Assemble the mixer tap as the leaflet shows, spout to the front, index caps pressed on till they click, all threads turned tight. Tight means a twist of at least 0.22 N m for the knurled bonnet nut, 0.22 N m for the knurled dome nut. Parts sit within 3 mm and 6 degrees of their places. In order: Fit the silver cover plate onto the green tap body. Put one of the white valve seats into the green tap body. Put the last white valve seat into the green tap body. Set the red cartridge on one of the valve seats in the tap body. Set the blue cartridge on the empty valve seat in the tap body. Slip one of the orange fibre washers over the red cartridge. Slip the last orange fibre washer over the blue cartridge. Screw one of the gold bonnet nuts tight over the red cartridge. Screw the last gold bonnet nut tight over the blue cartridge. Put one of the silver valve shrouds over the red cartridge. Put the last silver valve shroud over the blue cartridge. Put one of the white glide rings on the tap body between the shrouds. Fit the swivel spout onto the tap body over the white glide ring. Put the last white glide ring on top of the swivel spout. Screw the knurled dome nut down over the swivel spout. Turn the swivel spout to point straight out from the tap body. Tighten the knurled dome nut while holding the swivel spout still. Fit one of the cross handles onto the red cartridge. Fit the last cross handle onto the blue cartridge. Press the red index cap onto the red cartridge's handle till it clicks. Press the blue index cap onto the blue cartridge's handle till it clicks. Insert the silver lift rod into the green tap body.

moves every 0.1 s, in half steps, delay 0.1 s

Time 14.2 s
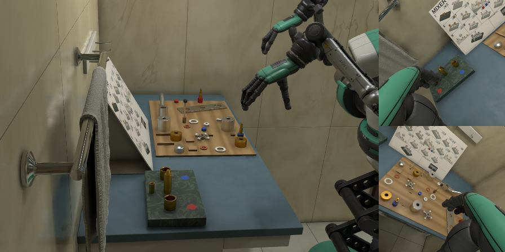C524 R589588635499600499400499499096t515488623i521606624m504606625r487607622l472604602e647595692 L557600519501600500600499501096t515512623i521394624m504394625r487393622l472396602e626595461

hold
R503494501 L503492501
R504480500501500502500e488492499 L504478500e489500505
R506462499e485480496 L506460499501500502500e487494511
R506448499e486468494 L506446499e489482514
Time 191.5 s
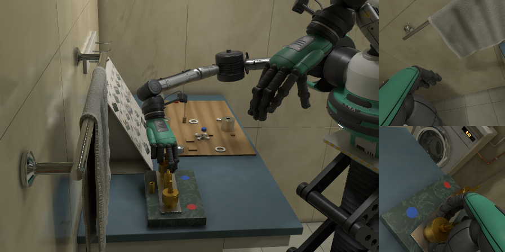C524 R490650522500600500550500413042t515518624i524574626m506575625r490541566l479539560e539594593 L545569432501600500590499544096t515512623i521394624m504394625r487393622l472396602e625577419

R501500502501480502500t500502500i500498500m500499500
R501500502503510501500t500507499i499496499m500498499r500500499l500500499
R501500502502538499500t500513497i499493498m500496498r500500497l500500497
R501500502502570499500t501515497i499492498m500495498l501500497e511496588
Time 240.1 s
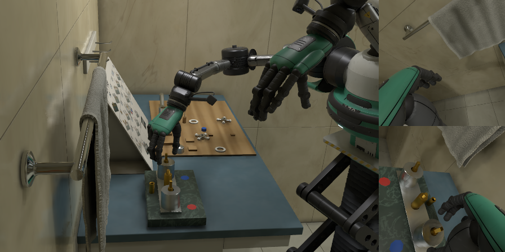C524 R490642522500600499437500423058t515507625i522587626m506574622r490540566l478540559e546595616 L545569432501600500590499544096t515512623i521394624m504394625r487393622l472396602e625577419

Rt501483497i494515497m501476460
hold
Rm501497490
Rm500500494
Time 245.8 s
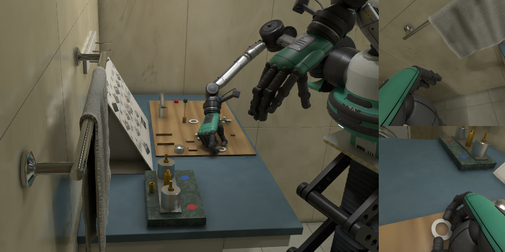C524 R535667582538590479451500413019t517523607i517569608m506544566r490540559l479540553e585578652 L545569432501600500590499544096t515512623i521394624m504394625r487393622l472396602e625577419

R501440497t500501499i501497499m500501498r500502499l500501499
R500424496m500501501r499501501l500500501
R497416493i500497499m500500503r499501502
R488422479t499501499l501500502
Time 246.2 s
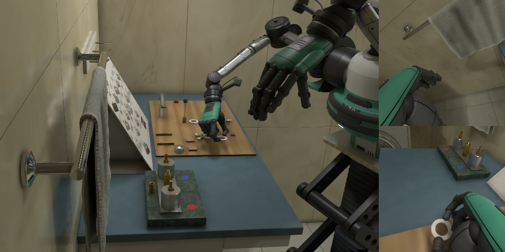C524 R535654582538590479451500413019t517523607i517569608m506544565r490542558l478541553e590575653 L545569432501600500590499544096t515512623i521394624m504394625r487393622l472396602e625577419

R474434455t499502499i500496499r500500501
R463454431t499501499
R455476415i501497499
R449490407m500500501r500500501
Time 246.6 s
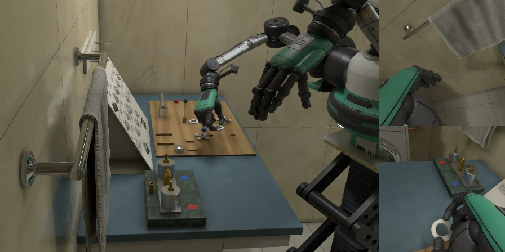C524 R529642571538590479451500413018t517523607i517568608m506544567r490542559l479541554e587575652 L545569432501600500590499544096t515512623i521394624m504394625r487393622l472396602e625577419

R448496405
R450498404t500502499r500500499
R450498404i500496498m500500499l500500499
R450498404t500503499m500501498r500500498e427538440
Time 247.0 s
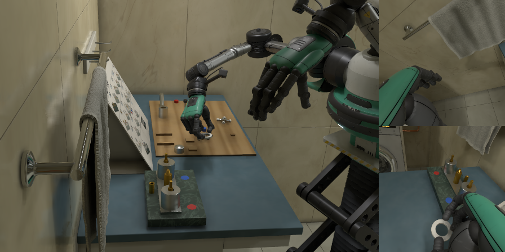C524 R519641552539590479451500413018t517523607i518569608m506544568r490542560l479541554e570584645 L545569432501600500590499544096t515512623i521394624m504394625r487393622l472396602e625577419

R448498405i500495498m500500497r500501498l500500498e430530434
R448498405i501495498m500500497r500501498l500501498e434524427
R449498407m500501498r500501498e438522421
R450498406m500501498e444518416
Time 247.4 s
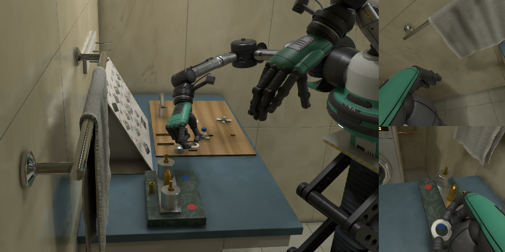C524 R508640532539589478451500413018t517523607i517569608m506544564r490542557l478541552e555591631 L545569432501600500590499544096t515512623i521394624m504394625r487393622l472396602e625577419

R448500405e447512408
R449498407500500504500e455510406
R452500414
R462498430
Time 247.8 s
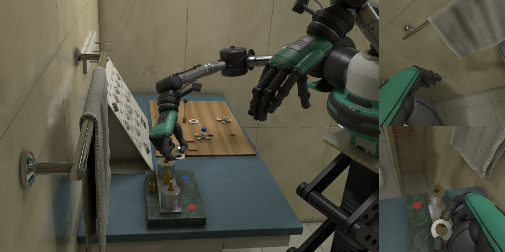C524 R497640512539590479451500413019t517523607i517569608m506545563r490543556l478542551e544595612 L545569432501600500590499544096t515512623i521394624m504394625r487393622l472396602e625577419

R471500449
R483500473
R493500490
Rt500502499i500496499m500500501
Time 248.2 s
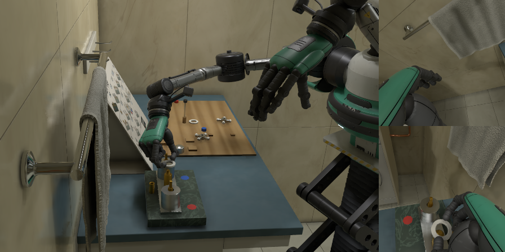C524 R492640503538590479451500413019t517523607i517569608m506545563r490543556l478542551e540596598 L545569432501600500590499544096t515512623i521394624m504394625r487393622l472396602e625577419

Rt500500499i500497499m500499502r500500501l501499501
Rm500499503r500499502l501499502
R502504499m500499503r500499503
R504514498t500501499m500500503l500499502
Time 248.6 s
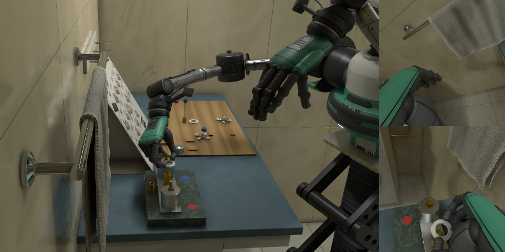C524 R492640503538590478451500413019t517522607i517568608m506544565r490542558l479541553e540596598 L545569432501600500590499544096t515512623i521394624m504394625r487393622l472396602e625577419

R504522498
R502522499
R500522500
R500526500
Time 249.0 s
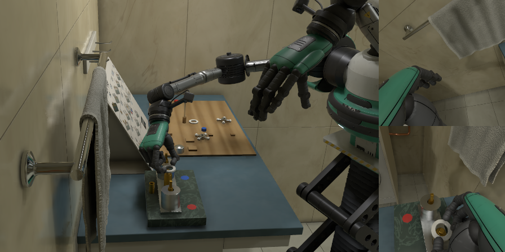C524 R493644502538590478451500413019t517522607i517568608m506544568r490542560l478540554e540597598 L545569432501600500590499544096t515512623i521394624m504394625r487393622l472396602e625577419

R500528500
R500530500
R500522500
hold
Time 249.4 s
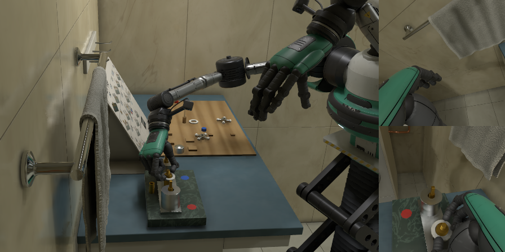C524 R492650502538590478451500413019t517522607i517568608m506544568r490542560l478540554e540600597 L545569432501600500590499544096t515512623i521394624m504394625r487393622l472396602e625577419

hold
R503500501
hold
hold
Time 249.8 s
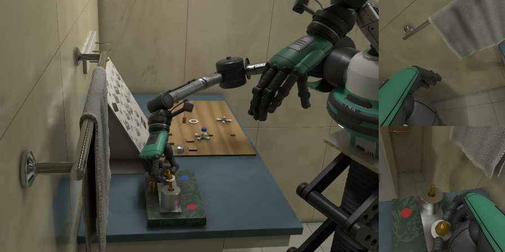C524 R492651502538590478451500413019t517522606i517568608m506544568r490542560l478540554e541600597 L545569432501600500590499544096t515512623i521394624m504394625r487393622l472396602e625577419

hold
hold
hold
hold
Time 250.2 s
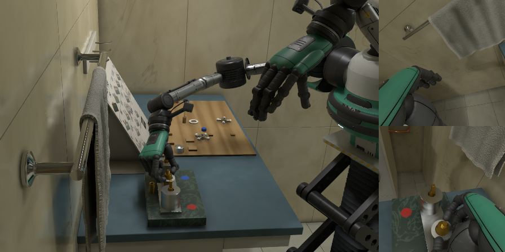C524 R493651502538590478451500413019t517523606i517568608m506544568r490542560l478540554e541601597 L545569432501600500590499544096t515512623i521394624m504394625r487393622l472396602e625577419

R502500499i500499500
Rt500499500i500499500
Ri500501500
Rt500498500i500502500
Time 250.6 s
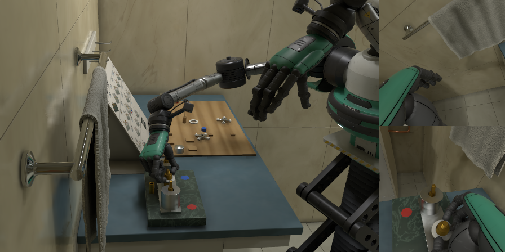C524 R493651502538590478451500413019t517522606i517568608m506544568r490542560l478540554e541601597 L545569432501600500590499544096t515512623i521394624m504394625r487393622l472396602e625577419

Rt499497500i499505500m500500501r500500501
Rt499496500i499506500m500499503r500499503l500500502
Rt499498500m500499505r500498503
Rr500498503
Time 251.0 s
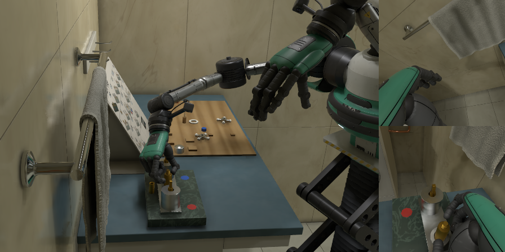C524 R493651502538590478451500413025t517518606i516574608m506543570r490541562l478540555e541601597 L545569432501600500590499544096t515512623i521394624m504394625r487393622l472396602e625577419

R500490500m500500503r500500502l500500502
R500476500r500500502
R500466500r500500502e495480504
R501464502r500500502l501500501
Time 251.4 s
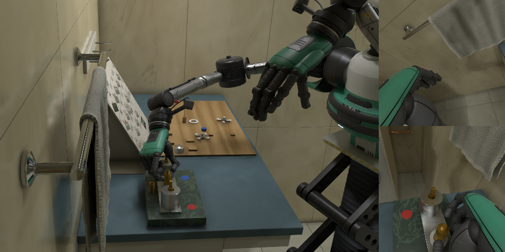C524 R493648502538590478451500413026t516518606i516575608m506543574r490540565l478540558e540600597 L545569432501600500590499544096t515512623i521394624m504394625r487393622l472396602e625577419

R501472502m500500501
R500484500l500500501
Rl500499501
hold
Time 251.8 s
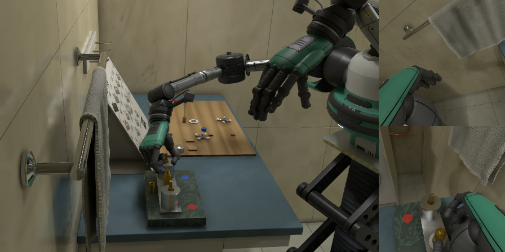C524 R493643502538590478451500413026t516518606i516575608m506543574r490540566l478540559e540597598 L545569432501600500590499544096t515512623i521394624m504394625r487393622l472396602e625577419

hold
Rt500500502i500501502
Rt501496508i500507510m499501511
Rt502486515i501519516m498511532
Rt498476515i505525513m499540547
Rt499475508i507519505m501559536
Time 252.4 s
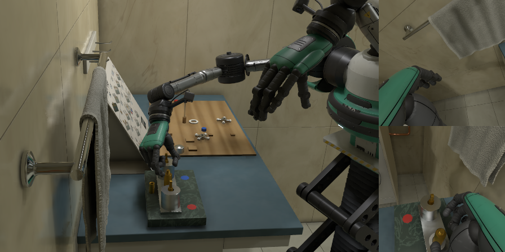C524 R493643502538590478451500413037t517513615i516585620m506544589r490540566l478539559e540597598 L545569432501600500590499544096t515512623i521394624m504394625r487393622l472396602e625577419

Rt499485501i506506501m502543516
Rt499493498i503503499m501525501
Rt499498499m500510499
hold
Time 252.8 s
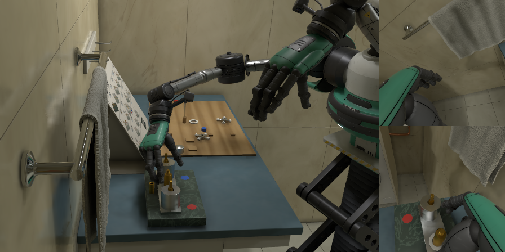C524 R493643502538590478451500413096t516489623i523603625m506600626r490540566l478539559e540597598 L545569432501600500590499544096t515512623i521394624m504394625r487393622l472396602e625577419

hold
hold
R501482502t500506501i500495501m500498500
R499466507t500513501i500489501m500492500
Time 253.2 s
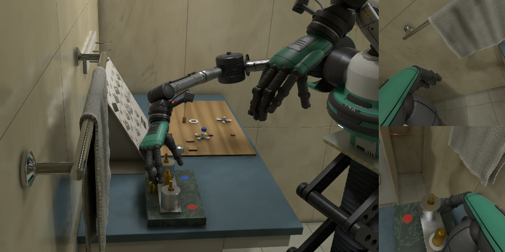C524 R493643502538590478451500413096t515489623i523606624m506606625r490540566l478539559e540597598 L545569432501600500590499544096t515512623i521394624m504394625r487393622l472396602e625577419

R499454534501502502500t500517501i500485501m500487500
R495456564504504505500t500514500i500487500m500487500
R495472591505506506500t500513500i500488500m500487500
R495490605505506506500t500506500i500495500m500488500e527482580
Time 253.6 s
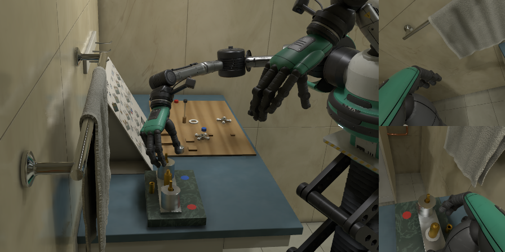C524 R492635511535591479449500414068t515507624i523588625m506592625r490540566l478539559e541594604 L545569432501600500590499544096t515512623i521394624m504394625r487393622l472396602e625577419

R493500610505506506500t500505500i500495500m500495500
R493498610505506506500i500496500m500495500
R493498610505506506500t500503500i500498500m500499500r500500499
R495498609505506506500t500507500i500497500m500496500r500500497l500501498
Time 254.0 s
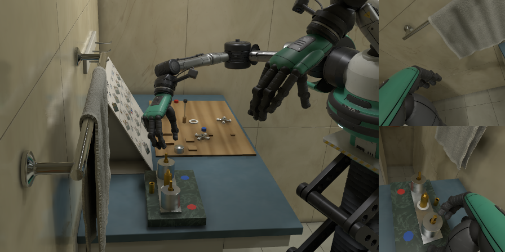C524 R490634534529594481445500416054t515513624i523582625m506582625r490540566l478539559e548591621 L545569432501600500590499544096t515512623i521394624m504394625r487393622l472396602e625577419

R495498609505506506500t500500501i500499500m500499500r500501500l501500500
R493500610506506508500t500498500m500499500r500500501
R491500611506506508500l500500501
R492498608505506506500
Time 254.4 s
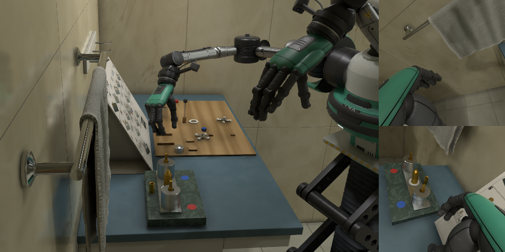C524 R489635557522596483441500419051t515514624i523580625m506581625r490540566l479539559e557588634 L545569432501600500590499544096t515512623i521394624m504394625r487393622l472396602e625577419

R495498609505506506500
R493500610505506506500
R493500610506506508500
R492498608508506507500
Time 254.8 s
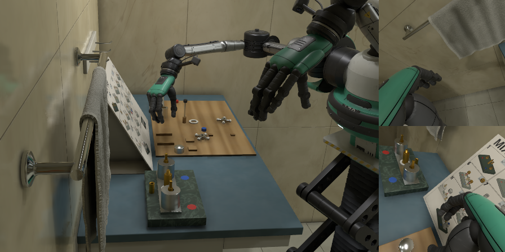C524 R487634580517598486437499422052t515513624i523580625m506581625r490540566l478539559e567585642 L545569432501600500590499544096t515512623i521394624m504394625r487393622l472396602e625577419

R493498610507506505500
R493498610507506505500
R493500610507506505500
R492500608508506507500
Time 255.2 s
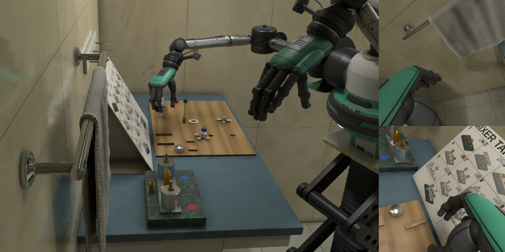C524 R485634604511599490434500425052t515513624i523580625m506581625r490540566l478539559e574581647 L545569432501600500590499544096t515512623i521394624m504394625r487393622l472396602e625577419

R492500608508506507500
R493500610507506505500
R493500610507506505500
R493500610506508508500
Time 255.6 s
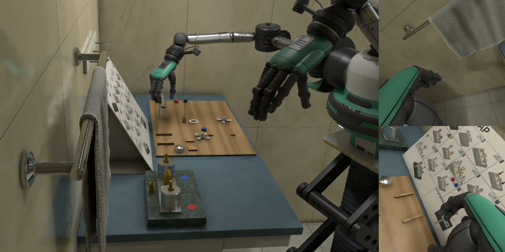C524 R484634627506600494431500428052t515513624i523580625m506581625r490540566l478539559e578579649 L545569432501600500590499544096t515512623i521394624m504394625r487393622l472396602e625577419

R492504608506508508500
R492510604508506507500
R495534582507504505500
R497556559
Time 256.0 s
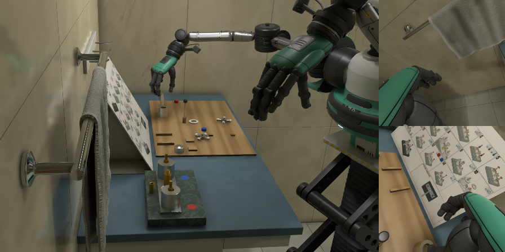C524 R482636649501600499427500431052t515513624i523580625m506581625r490540566l478539559e578580649 L545569432501600500590499544096t515512623i521394624m504394625r487393622l472396602e625577419

R498556532503502501500
R499542512
R501522502
R502508499
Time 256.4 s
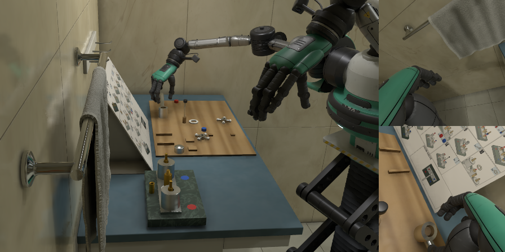C524 R482647655500600500427500432052t515513624i523580625m506581625r490540566l478539559e574582647 L544569432501600500590499544096t515512623i521394624m504394625r487393622l472396602e625577419

hold
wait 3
R499498498
R497498499
R497498499
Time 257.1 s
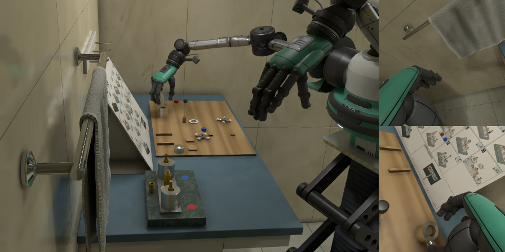C524 R482647655500600500426500432052t515513624i523580625m506581625r490540566l478539559e574583647 L545569432501600500590499544096t515512623i521394624m504394625r487393622l472396602e625577419

hold
hold
R501514497
R502528495
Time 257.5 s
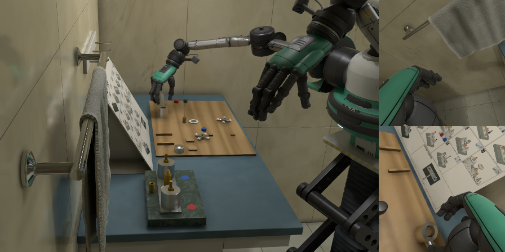C524 R481647654500600500426500432052t515513624i523580625m506581625r490540566l478539559e574583647 L545569432501600500590499544096t515512623i521394624m504394625r487393622l472396602e625577419

R502536495
R501536497
R501532497
R502528499
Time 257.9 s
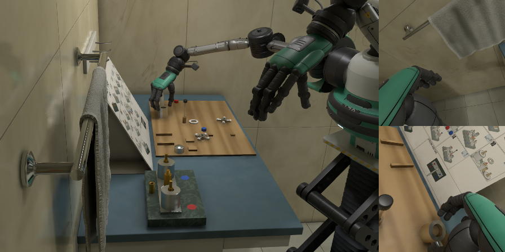C524 R481655653500600500427500432052t515513624i523580625m506581625r490540566l478539559e573584646 L545569432501600500590499544096t515512623i521394624m504394625r487393622l472396602e625577419

R501516502
hold
hold
Rt500503500i500497500m500497500
Rt500505500i500495500m500495500
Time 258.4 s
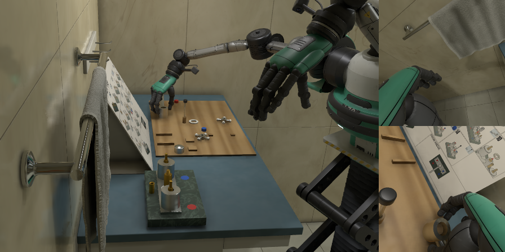C524 R481657654500600500426500432052t515513624i523580625m506580625r490540566l478539559e572585646 L545569432501600500590499544096t515512623i521394624m504394625r487393622l472396602e625577419

Rt500505500
Rt500504500i501495500m500495500
Rt500504500i501495500m500495500
Ri500495500m500495500
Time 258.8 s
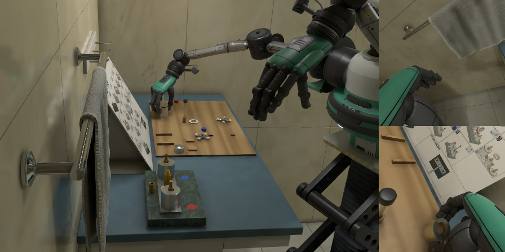C524 R481657654500600500426500432040t515519624i524574625m506574625r490540566l478539559e572585646 L545569432501600500590499544096t515512623i521394624m504394625r487393622l472396602e625577419

Rt500503500i500495500m500495500
Rt500503500i500495500m500495500
Rt500504500i499500500m500498500
Rt500505499i499496499m500498499
Rt501519495i499490497m500492496r500501498l501500498
Rt503530490i498483495m500485494r500500497
Rt503533488i498481494m500484493r500500497l501500497
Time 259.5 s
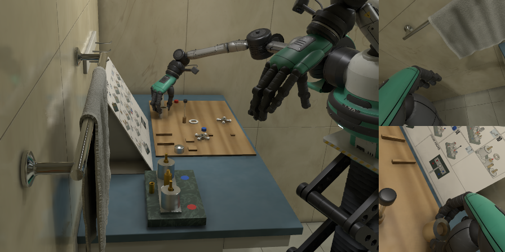C524 R481657654500600500427500432030t515524624i524569625m506569625r490540565l479539558e572585646 L545569432501600500590499544096t515512623i521394624m504394625r487393622l472396602e625577419

Ri498481494m500483494r500500497
Rr500500497l500500498
Rt504532488r500500497l500500498
Rr500500497l500500498
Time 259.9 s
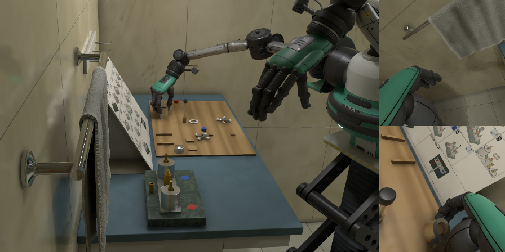C524 R481657654500600500426500432029t515524624i525569625m507568625r490540561l479539555e572585646 L545569432501600500590499544096t515512623i521394624m504394625r487393622l472396602e625577419

hold
Rr500501497l500501498
R502498499
R502488499
R502476499r499501499l500501499
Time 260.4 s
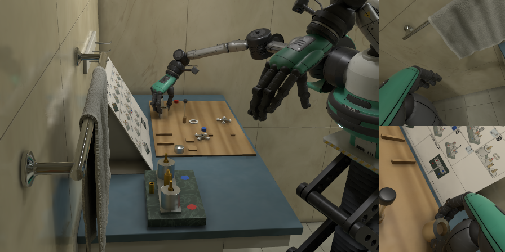C524 R481657654500600500426500432029t515524624i525569625m507568625r491541557l479540552e572585646 L545569432501600500590499544096t515512623i521394624m504394625r487393622l472396602e625577419

R502466499
R502462499
R502464499t505533488r500502499l500501499
R501462497
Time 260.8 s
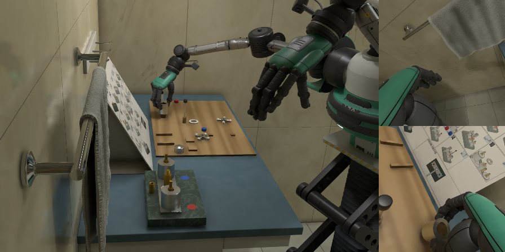C524 R481652654500600500426500432029t515524624i525569625m507568625r490542557l478541552e574583647 L545569432501600500590499544096t515512623i521394624m504394625r487393622l472396602e625577419

R499450498
R500434500
R501422493
R503418479500502500500
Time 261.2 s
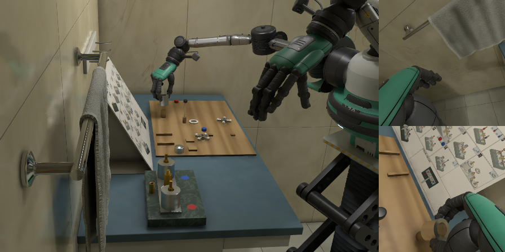C524 R481642653500600500426500432029t515524624i525569625m507568625r490543556l478542551e575581648 L545569432501600500590499544096t515512623i521394624m504394625r487393622l472396602e625577419

R504432454500512500500
R506454430503522501500
R508476414503524501500
R508490410500524500500
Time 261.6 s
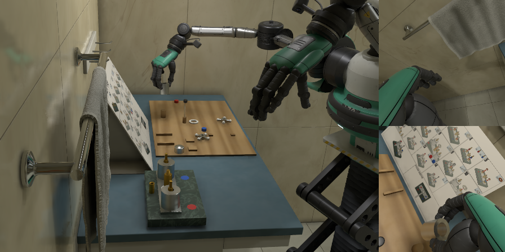C524 R482629645500600501421500438029t516524624i525569625m507568625r490543556l478542551e582577651 L545569432501600500590499544096t515512623i521394624m504394625r487393622l472396602e625577419

R508498410500524500500
R508498410500524500500t505533488e512490503
R508498410500524500500e503498501
R506498411500524500500
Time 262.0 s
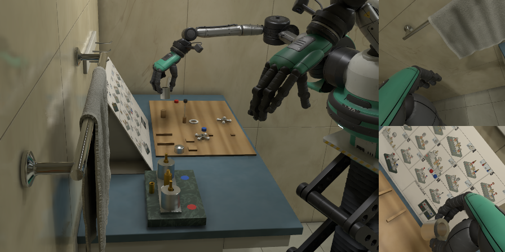C524 R483628626500600501412501453029t516524624i525569625m507568625r490543556l478542551e586573652 L545569432501600500590499544096t515512623i521394624m504394625r487393622l472396602e625577419

R506498411500522500500
R508500410502522499500
R508498410502524499500
R508498410502524499500
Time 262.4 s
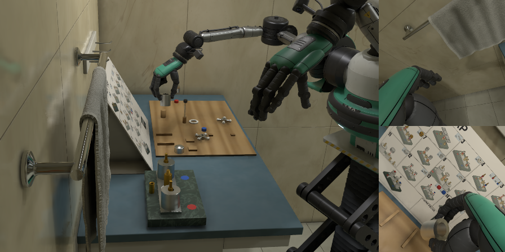C524 R485628607501600502405501468029t517524624i525569625m507567625r490543556l478542551e584574651 L545569432501600500590499544096t515512623i521394624m504394625r487393622l472396602e625577419

R508498410502524499500
R508498412500524500500
R507498412501524502500
R506498411503524501500
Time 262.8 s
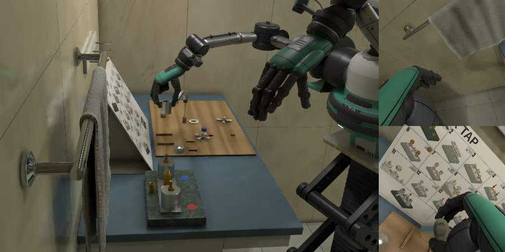C524 R486627589501600502401502485029t517524624i525569625m507567625r490543556l478542551e575579647 L545569432501600500590499544096t515512623i521394624m504394625r487393622l472396602e625577419

R505498409502524499500
R508498410502522499500
R508498412502522499500
R508498410500522500500
